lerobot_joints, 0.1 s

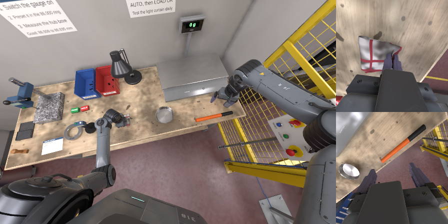R joints 96 21 -121 66 -66 16 137, 603 -216 267, 0 0 -100, 0 -100 0, 94. L joints -5 3 33 87 -46 -82 -47, 346 418 23, 0 0 -100, -87 -50 0, 7. Torso joints 695. Base. Camera 214 15 902, 35 10 -93, 27 -96 0
{"right_j1.pos": 95.7, "right_j2.pos": 21.4, "right_j3.pos": -120.5, "right_j4.pos": 65.8, "right_j5.pos": -65.8, "right_j6.pos": 16.2, "right_j7.pos": 136.5, "right_grip.pos": 100, "left_j1.pos": -4.8, "left_j2.pos": 3.3, "left_j3.pos": 32.7, "left_j4.pos": 86.8, "left_j5.pos": -46.0, "left_j6.pos": -82.3, "left_j7.pos": -46.6, "left_grip.pos": 8, "t1.pos": 694.9, "forward.pos": 0.0, "left.pos": 0.0, "turn_left.pos": 0.0}

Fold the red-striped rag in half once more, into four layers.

{"right_j1.pos": 95.7, "right_j2.pos": 21.4, "right_j3.pos": -120.5, "right_j4.pos": 65.9, "right_j5.pos": -65.8, "right_j6.pos": 16.2, "right_j7.pos": 136.5, "right_grip.pos": 100, "left_j1.pos": -8.1, "left_j2.pos": -0.1, "left_j3.pos": 32.9, "left_j4.pos": 93.0, "left_j5.pos": -44.1, "left_j6.pos": -83.9, "left_j7.pos": -42.6, "left_grip.pos": 7, "t1.pos": 695.1, "forward.pos": -0.2, "left.pos": 0.0, "turn_left.pos": 0.0}
